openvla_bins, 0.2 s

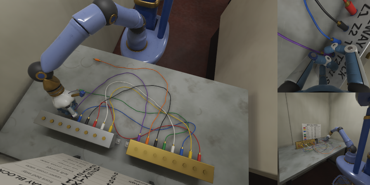R -316 106 627, 15 72 68, -37 68 -64, 18, tips 0 27 100, 12 2 130, -12 2 129. Base. Camera 676, 2 -35 -94

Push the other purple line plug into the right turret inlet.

127 130 128 124 127 129 7 128 128 128 128 128 128 128 128 128 128 128 128
